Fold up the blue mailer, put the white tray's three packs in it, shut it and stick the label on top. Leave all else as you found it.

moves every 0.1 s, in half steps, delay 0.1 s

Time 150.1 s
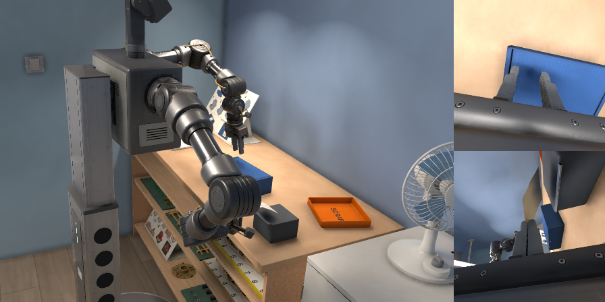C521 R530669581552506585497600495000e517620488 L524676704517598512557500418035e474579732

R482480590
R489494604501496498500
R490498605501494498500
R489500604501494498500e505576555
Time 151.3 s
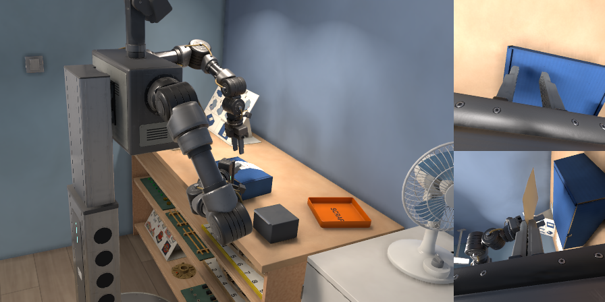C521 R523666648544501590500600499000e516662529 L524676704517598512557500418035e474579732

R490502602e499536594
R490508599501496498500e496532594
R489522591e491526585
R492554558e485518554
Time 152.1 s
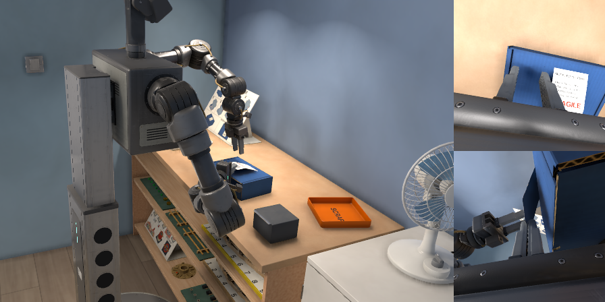C521 R520681673541500591501600500000e512671552 L524677704517598512557500418035e474579732

R498506499
hold
R500500500
L502500494
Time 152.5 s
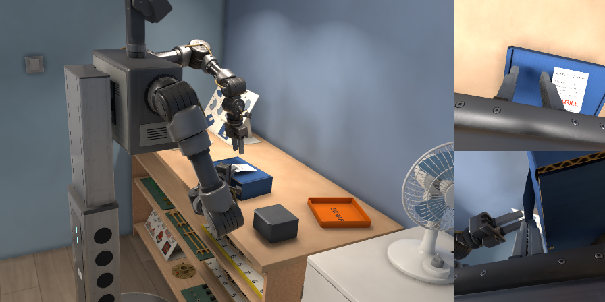C521 R520683673541500591500600500000e511672552 L524677704517598511557500418035e474579732

L521504471
L541508446
L549510432
L549514432
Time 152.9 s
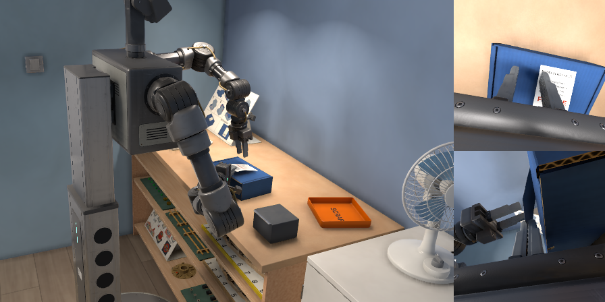C521 R520683673541500591500600500000e511672552 L531678694516598511557500418035e481581723

L541528446
L528542461
R500500503 L513538480
L505526494
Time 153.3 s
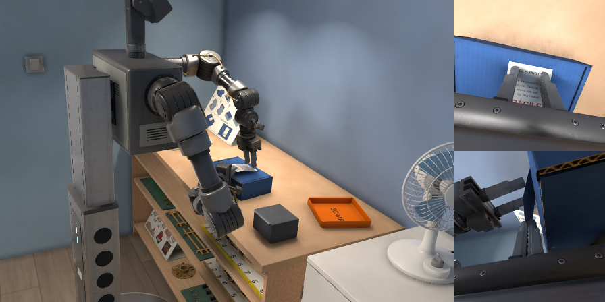C521 R520683672541500591500600500000e511672552 L538685686516598512557500418035e486586714

R503500502 L500516500
L500512500
R502500501 L500512500
hold
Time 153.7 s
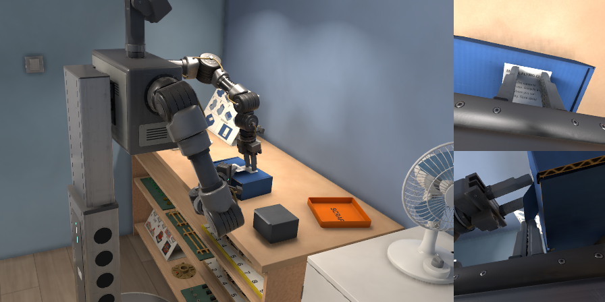C521 R521683673541500591500600500000e512672552 L538687685517598512557500418035e487589712

hold
R500496500500500500513
R500492500
hold
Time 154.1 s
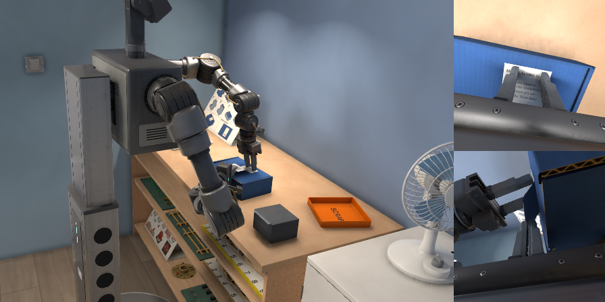C521 R520682673541500591500600500013e512672552 L538687685517598512557500418035e487589712

R500500497
R492500478
R487498456
R501490437
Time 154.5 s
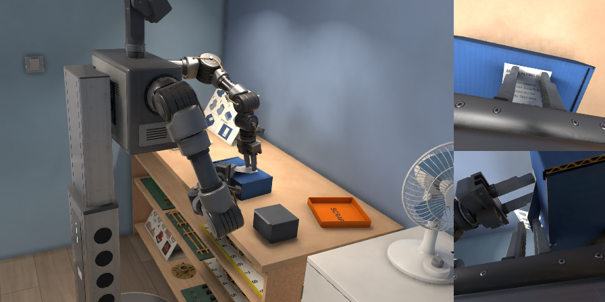C521 R519681669541500591500600500013e511671550 L538687685517598511557500418035e487589712

R523484426 L500508500
R541482423e537458427 L500496500
R550482425e543450430 L494484498
R553480427 L469482481
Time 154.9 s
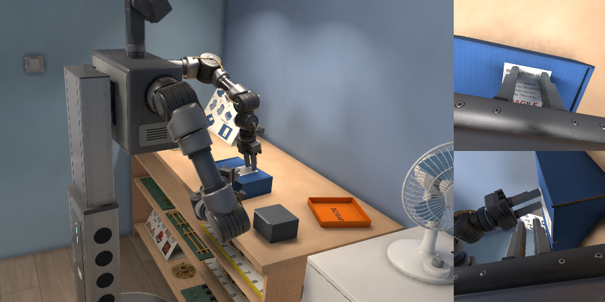C521 R525678653541500591500600499013e515666536 L538686685517598511557500418035e487589712

R549480432 L446490462e499486504
R528486458 L457504471
R508496486 L485516490
L499522502500500500500
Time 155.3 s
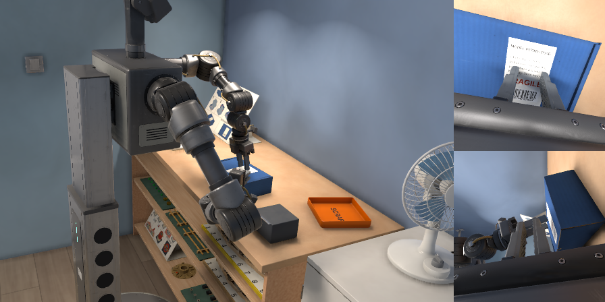C521 R533675642541500591500600500013e522656523 L530685679517598512557500418035e486587713

L503516502
L500508500
L500506500
L500494500
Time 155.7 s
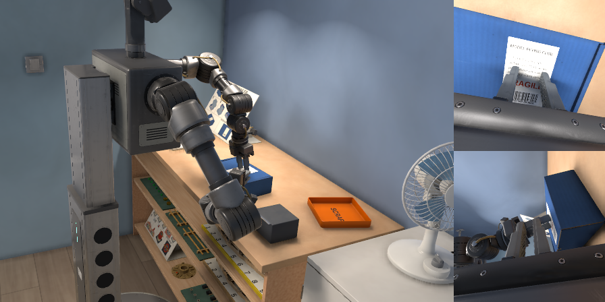C521 R533675642541500591501600500013e522656523 L530687680518598512557500418035e486589713

L495482496
L469480478
L444490461
L457506471
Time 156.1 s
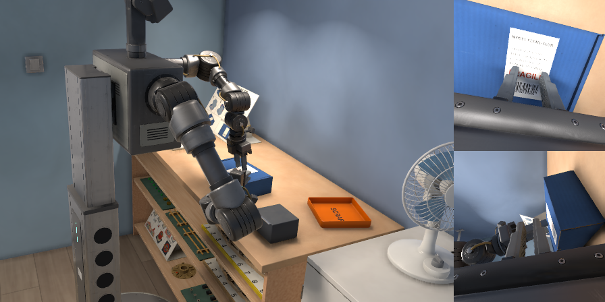C521 R533675642541500591500600500013e522656523 L526685677517598512557500418035e486587713

L483518489
L500520500
L502518501
hold
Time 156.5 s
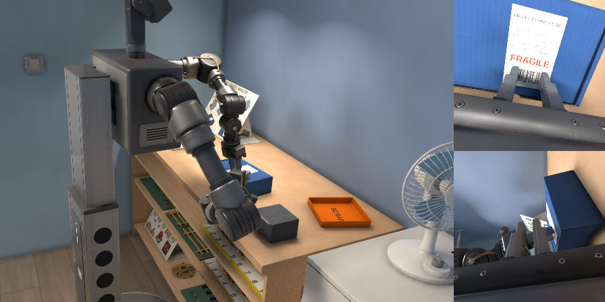C521 R533675642541500591500600500013e522656523 L522688674517598512557500418035e486589713

hold
L497508500
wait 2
R512490484500500500540 L492470507
R522480469500500500540 L488436516499500502525
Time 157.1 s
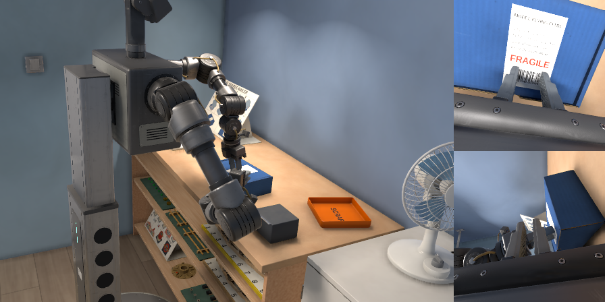C521 R533675642541500591500600500013e522655522 L522687674517598512557500418035e486588713

R526476462500500500540 L478426534
R526476462500500500530 L462438551e466446555
R526476464 L454450561e459452562
R525478469 L453456565e453456562
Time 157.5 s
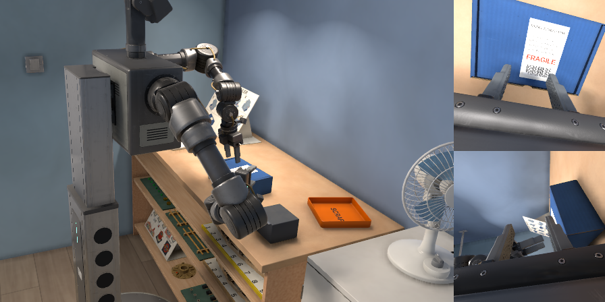C521 R538671634541500591500600500059e525648516 L517674681517598512557500418060e482579721

R516488480 L455456566
R506496492 L456460562
L472474539
hold
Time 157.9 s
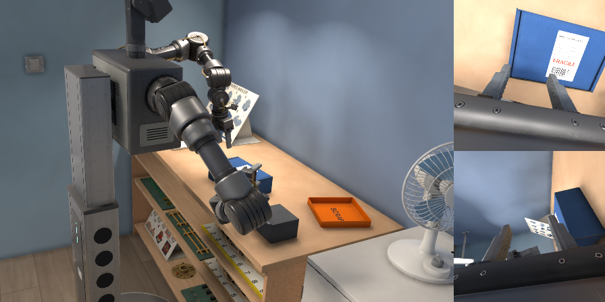C521 R542668630541500591500600500060e527643512 L507665694517598511557499418060e470570735

hold
hold
hold
hold
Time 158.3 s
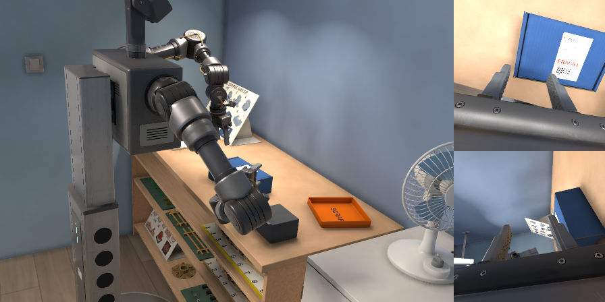C521 R542668630541500591500600500060e527643512 L506663696517598511557500418060e469569736

L496500502
R497500500
hold
hold
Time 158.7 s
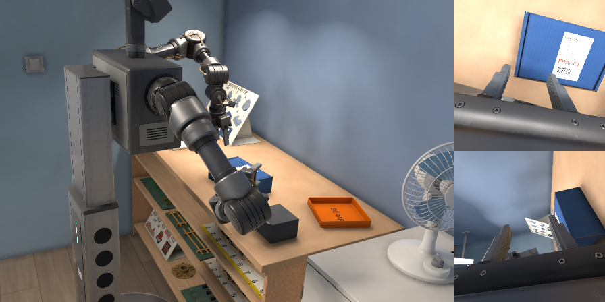C521 R541668630541500591500600500060e527643512 L506664696517598511557500418060e469569736

hold
hold
hold
hold
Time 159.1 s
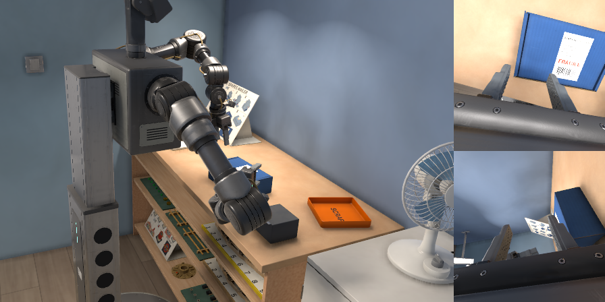C521 R541668630541500591500600500060e527643512 L506664696517598511557500418060e469569736

hold
hold
hold
hold
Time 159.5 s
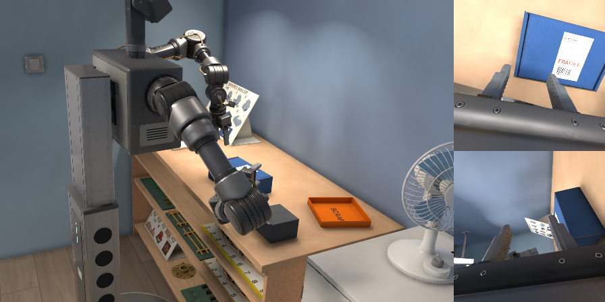C521 R541668630541500591500600500060e527643512 L506664696517598511557500418060e469569736

done
